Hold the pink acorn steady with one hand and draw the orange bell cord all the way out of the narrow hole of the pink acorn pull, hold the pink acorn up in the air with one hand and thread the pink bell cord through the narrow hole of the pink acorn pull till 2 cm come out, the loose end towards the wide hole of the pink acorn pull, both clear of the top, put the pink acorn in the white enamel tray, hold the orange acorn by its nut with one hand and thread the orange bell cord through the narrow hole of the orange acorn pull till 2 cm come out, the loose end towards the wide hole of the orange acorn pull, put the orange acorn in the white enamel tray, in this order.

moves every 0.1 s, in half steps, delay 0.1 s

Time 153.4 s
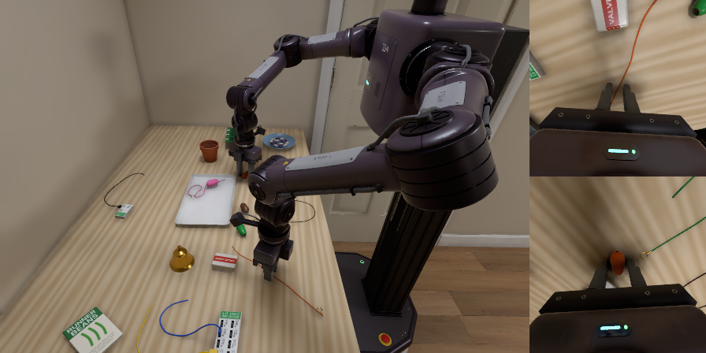C534 R488651468500600500583500444036e526553525 L509651364500600500541500591019e551540319

R502498501499500502464 L504502502500500500481
hold
hold
hold
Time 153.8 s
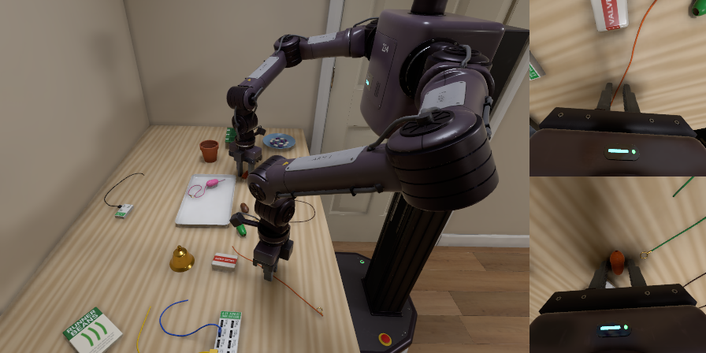C534 R488651468500600500583500444034e526553525 L509651364500600500541500591016e551540319

hold
hold
hold
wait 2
R502490501 L501498498
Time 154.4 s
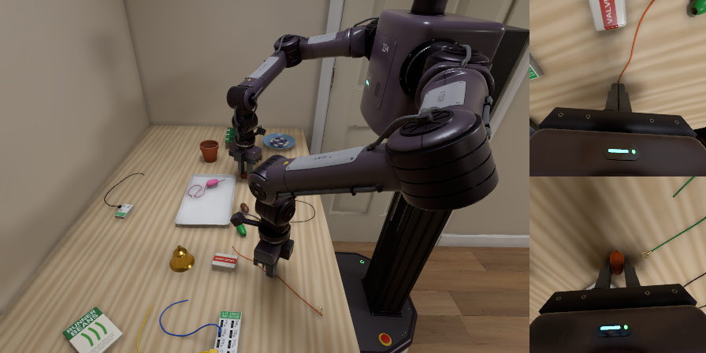C534 R488651468500600500583500444022e526553525 L509651365500600500541500591001e551540319

R502480501 L501492498
R503468499500498500500 L499484502500498500500
R503460499499496502500 L500474504502494501500
R502458496497490505500 L499466506502488501500
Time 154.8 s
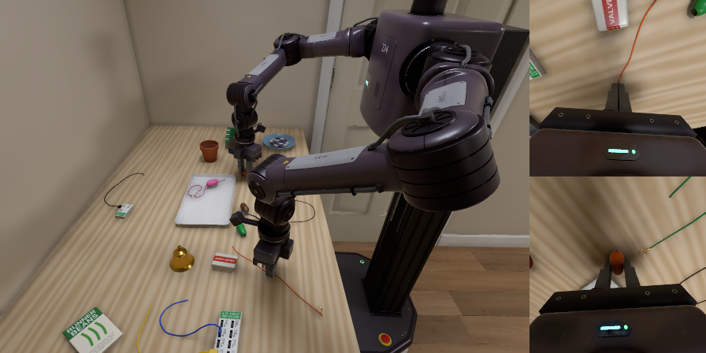C534 R488646468499600500584500445022e526550527 L509649364500600500540500592001e553540319

R502460492496484509500 L498462508504484500500
R500470487497480512500 L496458514507478499500
R499480484498476514500 L493456514507472499500
R498486481499472517500 L492458516510468498500
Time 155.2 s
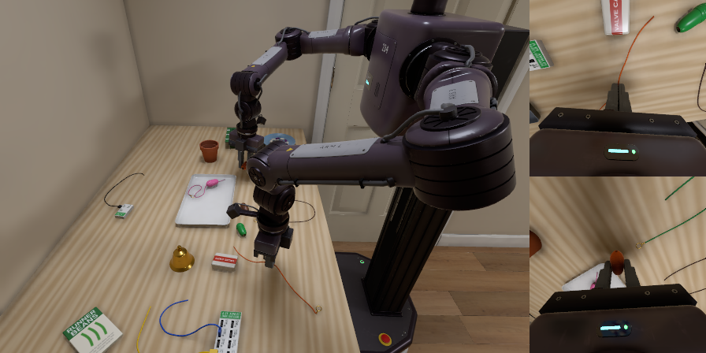C534 R488639465492600497590506456022e527547529 L508641366500600504526496596001e556538317

R498488481498470519500e502490505 L490460517510464498500
R498488481498470519500e502490505 L490458517511464496500
R498488481500472520500e501492503 L492458518511464496500
R500490482501472521500e501494503 L492460518511464496500
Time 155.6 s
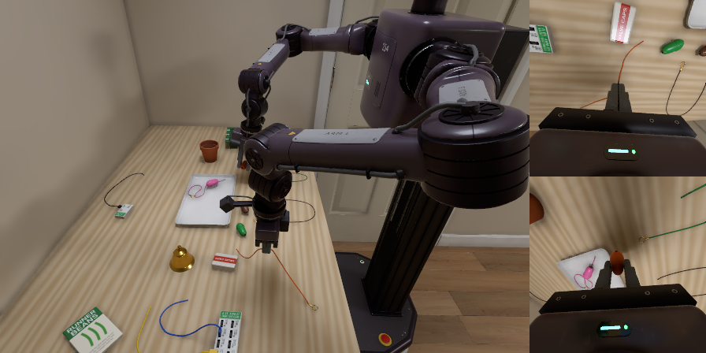C534 R487636461480598493596518477022e527544531 L505632370500599512500488599001e558536316

R500488482501472521500e501490503 L492460518511464494500
R498488481502472519500e500494500 L492458518510464493500
R498488481504472520500e498492499 L489458519510464493500
R499488479503472521500e500494500 L489458519511466492500
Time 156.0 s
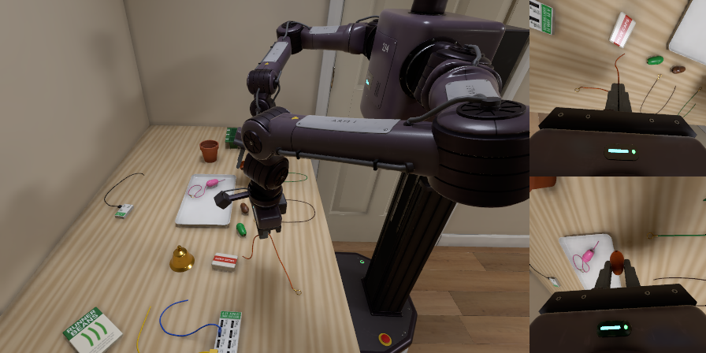C534 R486634456467594489594533498022e528542531 L503623373499598520472481594001e559535315

R499488479505472522500 L490458517511466492500
R498488481508474521500 L492458518511464492500
R500488482508474521500 L492458518511464490500
R500486482508474521500 L492460518511466490500
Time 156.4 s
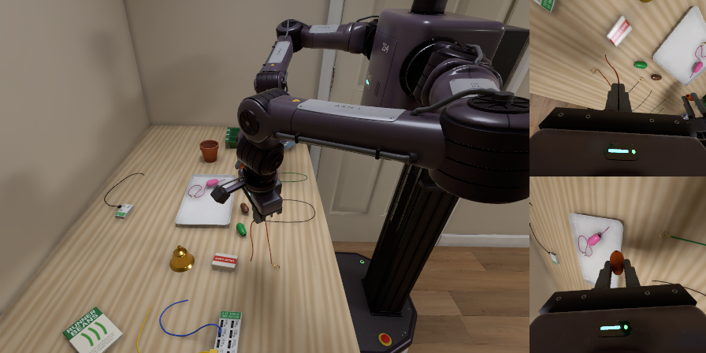C534 R485632452457589486587545517022e527541531 L501615377499596527449477583001e560534315

R498486481508474521500 L492460518511466490500
R498488481510476522500 L492458518510466487500
R500488480510476522500 L490458517510466487500
R500488480511476523500 L489458519510466487500
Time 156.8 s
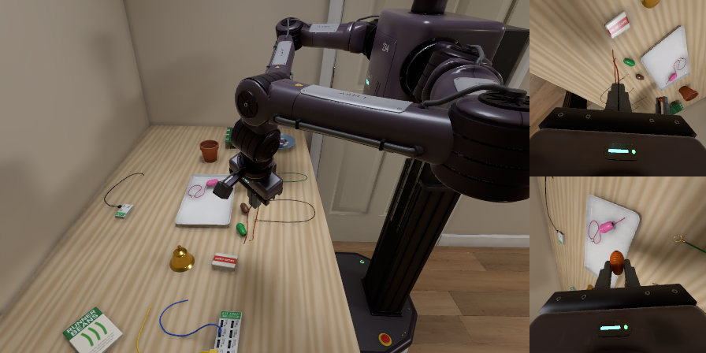C534 R484629448446582483574557536022e527540530 L498607380500594535427476564001e560533315

R499488479511478523500e491488481 L492458518511468485500
R499490479513478524500e490484475 L492458518511468485500e494488504
R499492479513478524500 L492458518511468485500
R499492479513480524500 L490456517511468485500
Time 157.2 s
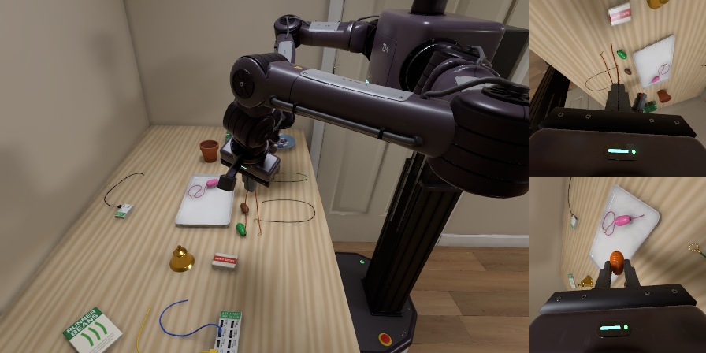C534 R484627443436574479555564554022e525537526 L496598384500591542411480542001e560532315

R500494480515480525500 L489458519512468484500
R500492480515480525500 L491460520510468483500
R500492480515482525500 L490464522510468483500
R500494480518482524500 L486468525511470481500
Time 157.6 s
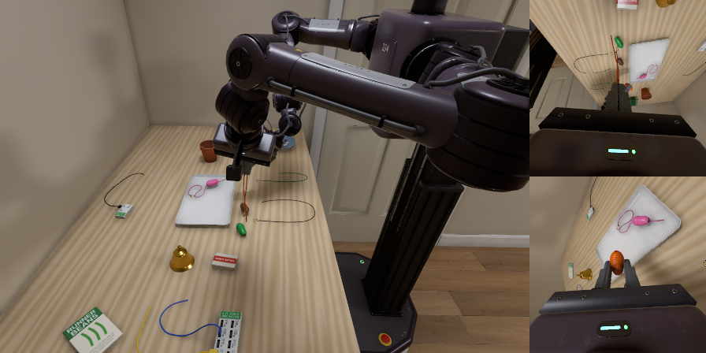C534 R483626438425562476531565570022e522533517 L493588388499586550401491514001e558530316

R499492479518482524500 L483474527511470481500
R499492479517484526500 L479478530511470481500
R500492480519486526500 L479484535512470479500
R500492480519486525500 L479488536512470479500
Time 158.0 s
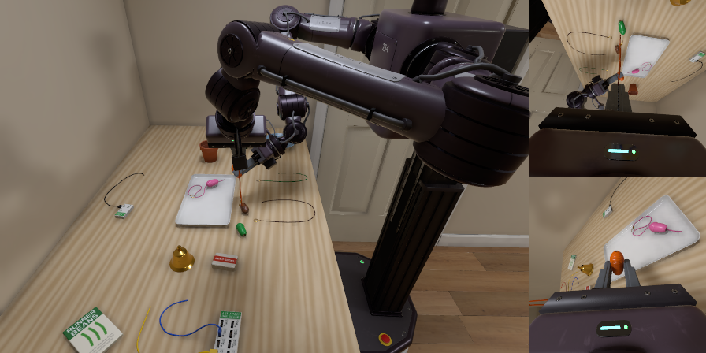C534 R483624433418551474510558581022e520530505 L488583394499582557401506490001e554530318

R500492480519486525500 L476488537510472478500
R500492480519488525500 L474490536510472478500
R501492478521490525500 L474490536510472478500
R503492479521490525500 L476490537513472477500
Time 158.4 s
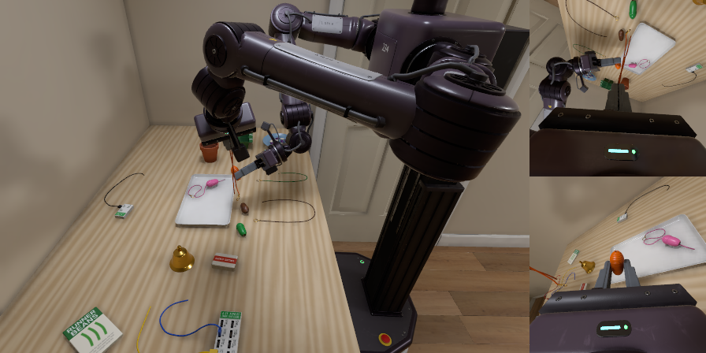C534 R482623428412539472492545589022e519530494 L482581401499577564408524470001e549531321

R502492481520490527500 L476490537513472477500
R500492480520490527500 L476490537511474476500e474500519
R501492478521492525500 L475490535509474476500
R502492481521494525500 L478488534511476476500
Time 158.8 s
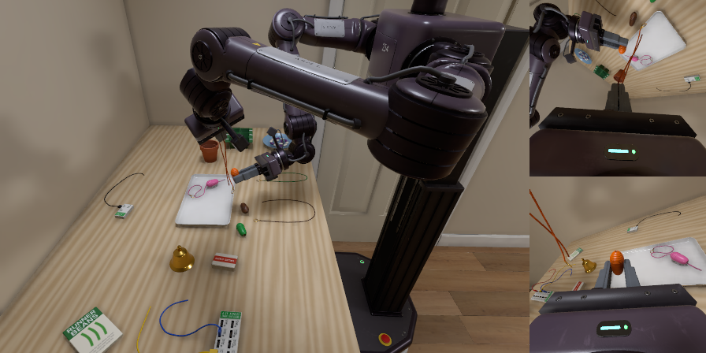C534 R482622424408527471479529593022e520531486 L477579408499572570420541457001e545532324

R502492481521494525500 L480490533510478478500
R501494483520496523500 L484494525508482482500
R502492486518498519500 L488492521506486487500
R502494490511498514500 L493496514504490491500
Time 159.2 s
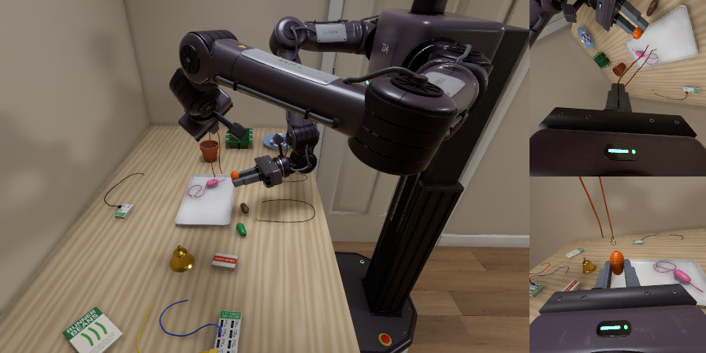C534 R482620419406515470471509595022e521536479 L472577414499567574436557449001e541533327

R503496495507498510500 L498496510
L500498504501498498500
L501498503
hold
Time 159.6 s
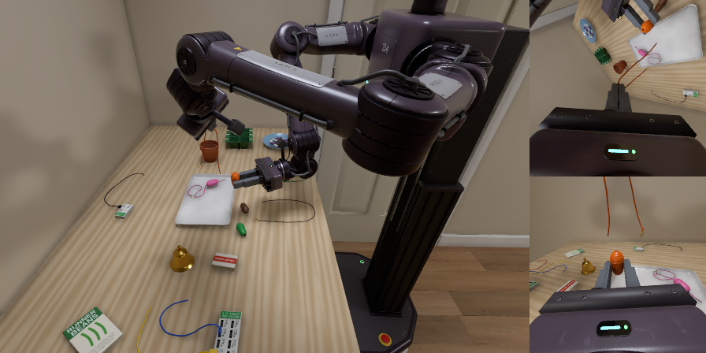C534 R482620417405509470470500595022e521538477 L470577416499565576441561447001e540534328

hold
L504498502
hold
hold
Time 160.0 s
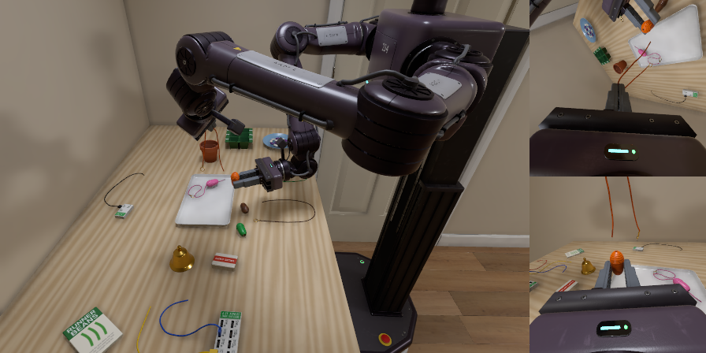C534 R482620417405510470470501595022e521538477 L470577416499565576441561447001e540534328

hold
hold
hold
hold
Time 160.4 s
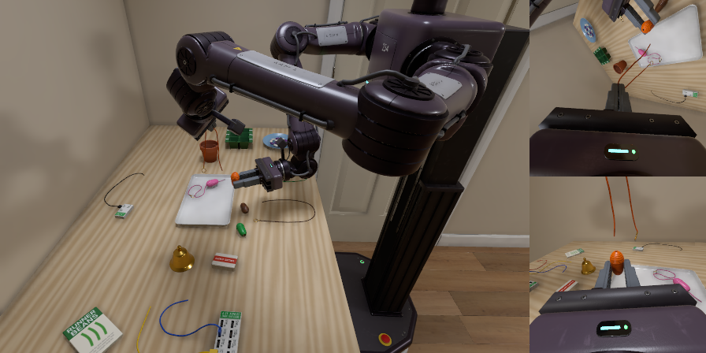C534 R482620417405510470470501595022e521538477 L470577416499565576441561447001e540534328

hold
hold
hold
hold
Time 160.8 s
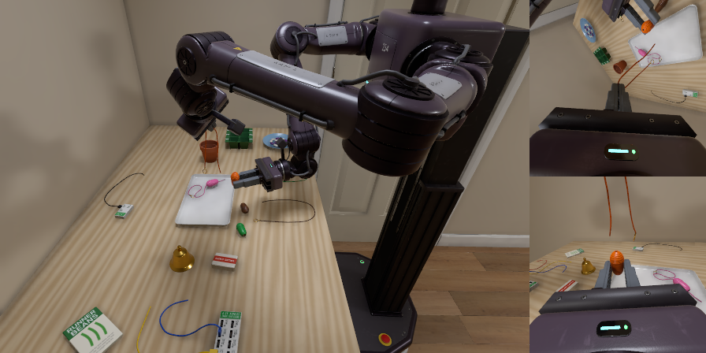C534 R482620417405510470470501595022e521538477 L470577416499565576441561447001e540534328

hold
hold
hold
hold
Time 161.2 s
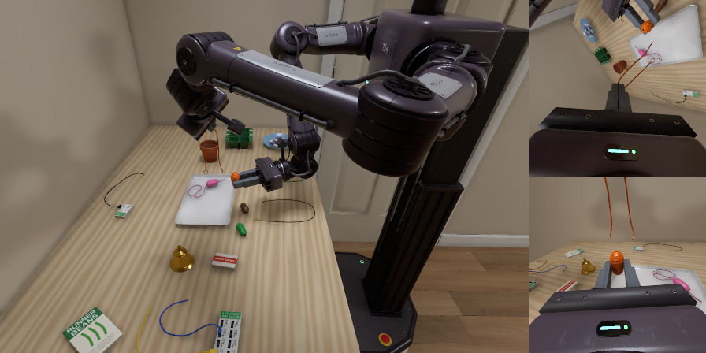C534 R482620417405510470470501595022e521538477 L470577416499565576441561447001e540534328

hold
hold
hold
hold
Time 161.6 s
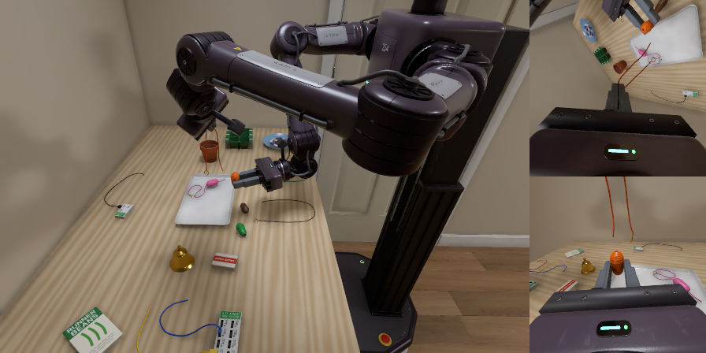C534 R482620417405510470470501595022e521538477 L470577416499565576441561447001e540534328

hold
hold
hold
hold
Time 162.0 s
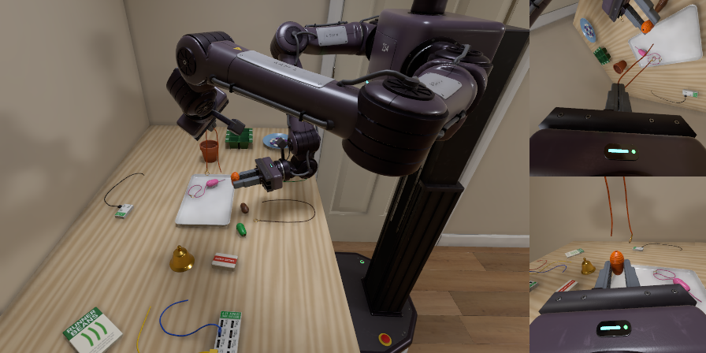C534 R482620417405510470470501595022e521538477 L470577416499565576441561447001e540534328

hold
hold
hold
hold
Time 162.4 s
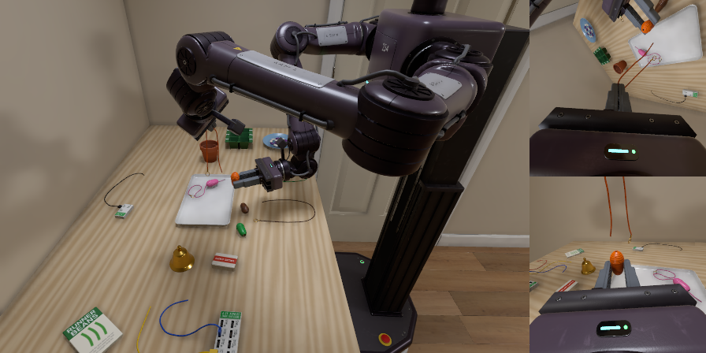C534 R482620417405510470470501595022e521538477 L470577416499565576441561447000e540534328

hold
hold
hold
hold
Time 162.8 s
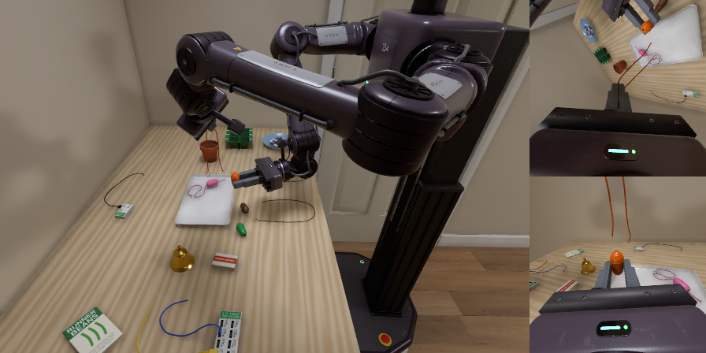C534 R482620417405510470470501595022e521538477 L470577416499565576441561447001e540534328

hold
hold
hold
hold
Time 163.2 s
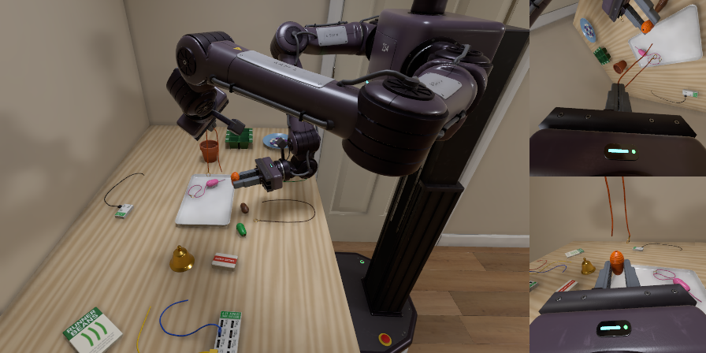C534 R482620417405510470470501595022e521538477 L470577416499565576441561447000e540534328

hold
hold
hold
hold
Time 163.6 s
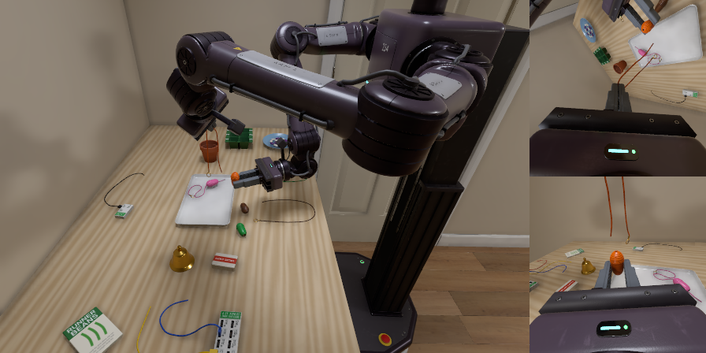C534 R482620417405510470470501595022e521538477 L470577416499565576441561447000e540534328

hold
hold
hold
hold
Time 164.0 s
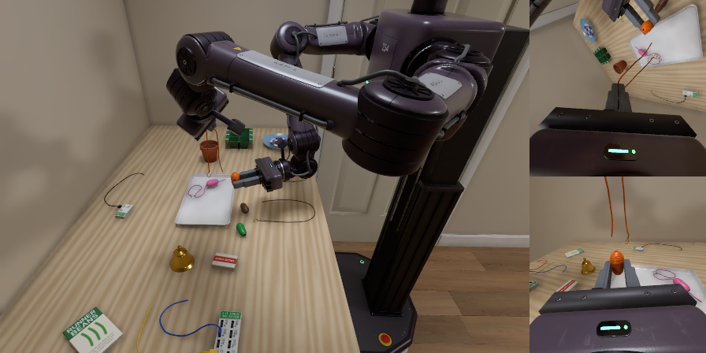C534 R482620417405510470470501595022e521538477 L470577416499565576441561447000e540534328

hold
R501498498499500497500
R496500494496500494500
R490500489493500486500
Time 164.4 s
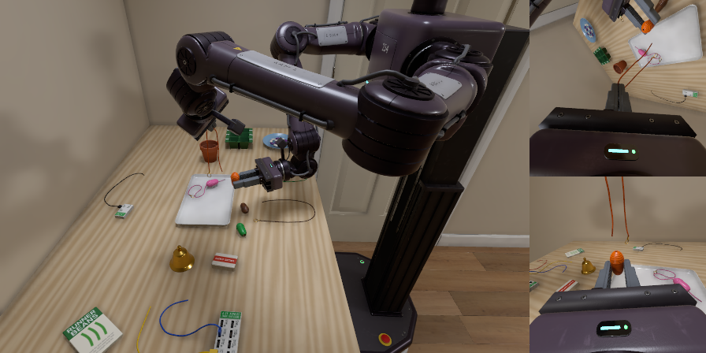C534 R482620417405511470470502595022e521538477 L470577416499565576441561447000e540534328

R486500482491498481500
R482500481490500480500
R484502482490500480500
R488500488492500483500
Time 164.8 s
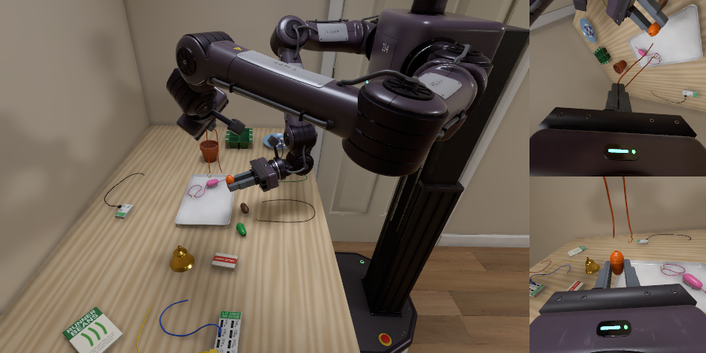C534 R478620413407520469470511595022e521534477 L470577416499565576441561447000e540534328

R495500491494500489500e498494508
Re501500507
hold
hold
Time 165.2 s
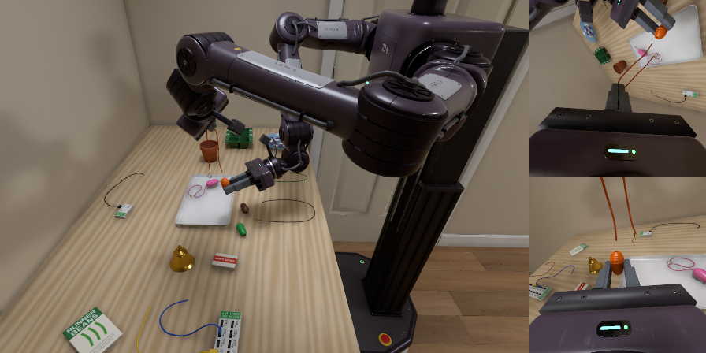C534 R476621411409527468472518594022e521533479 L470577416499565576441561447000e540534328

hold
hold
R501498503
hold
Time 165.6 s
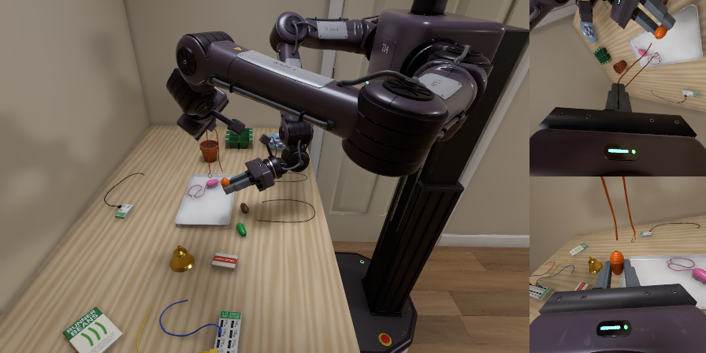C534 R476621411409527468472517594022e521533479 L470577416499565576441561447000e540534328

hold
hold
hold
hold
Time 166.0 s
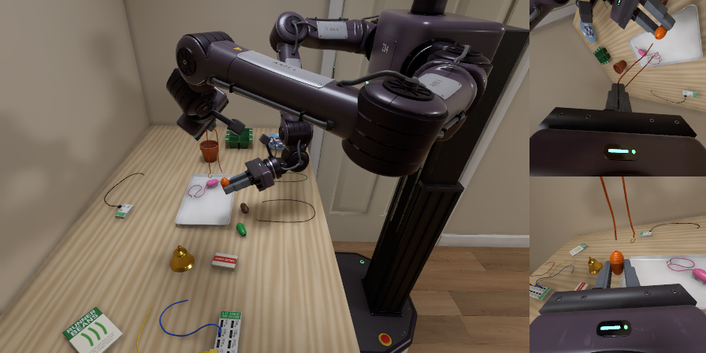C534 R476621411409527468472517594022e521532479 L470577416499565576441561447000e540534328

hold
hold
hold
hold
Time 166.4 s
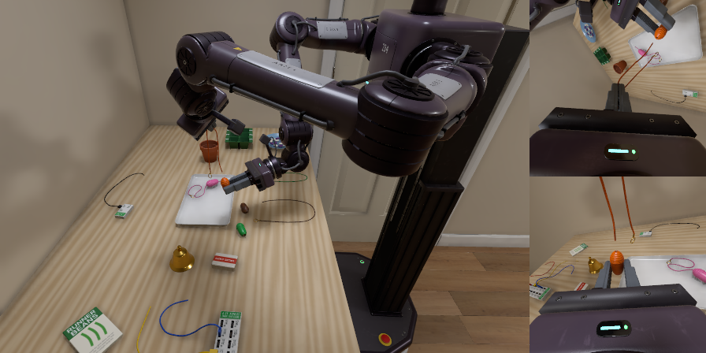C534 R476621411409527468472517594022e521532479 L470577416499565576441561447000e540534328

hold
hold
hold
R501496503
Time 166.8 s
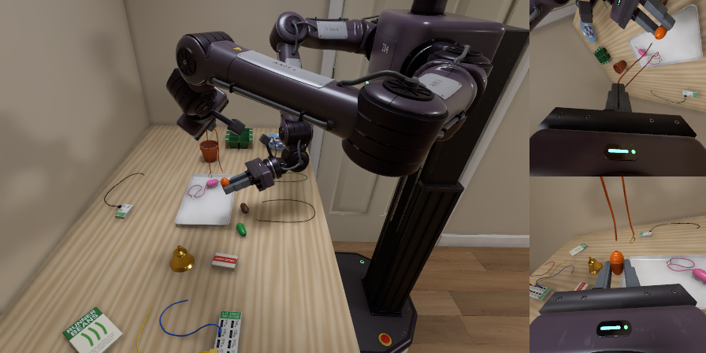C534 R476621411409527468472517594022e521533479 L470577416499565576441561447000e540534328

R501494503
R503494504
R503494504
R500494504
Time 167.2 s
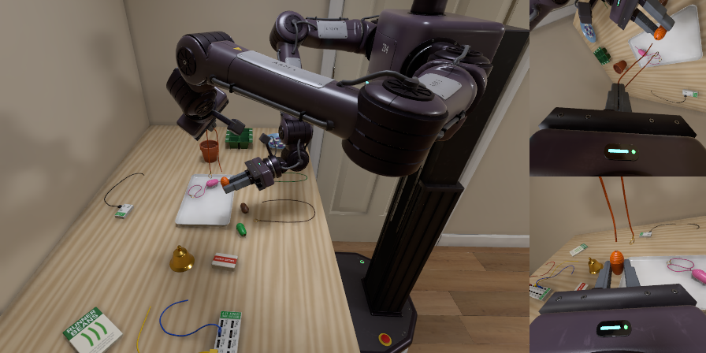C534 R476620411409527468472517594022e521532480 L470577416499565576441561447000e540534328

hold
hold
R504498502
hold
hold
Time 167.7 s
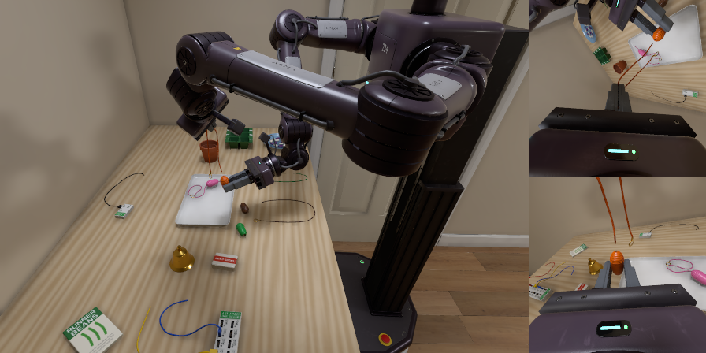C534 R476620412409527468472517594022e521531480 L470577416499565576441561447000e540534328

R503494504
R503492504
R501488503
R501486503
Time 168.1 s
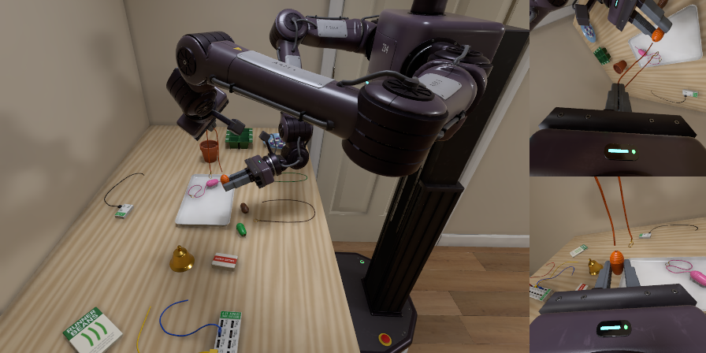C534 R476619412409527468472517594022e521531480 L470577416499565576441561447000e540534328

R498486504
R498488504
R498488504
R500488504
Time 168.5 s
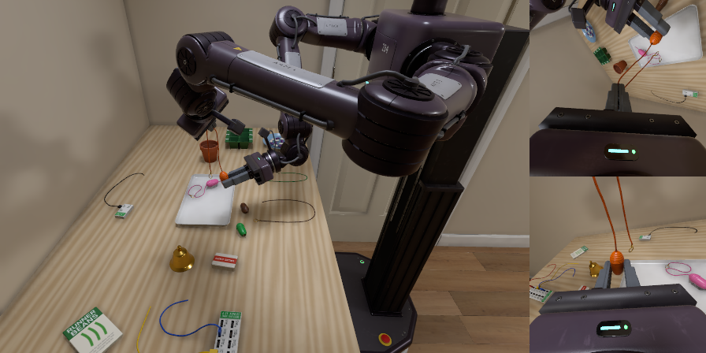C534 R475616412409527468472517594022e521529482 L470577416499565576441561447000e540534328

R501488503
R501490503
R501492503
hold
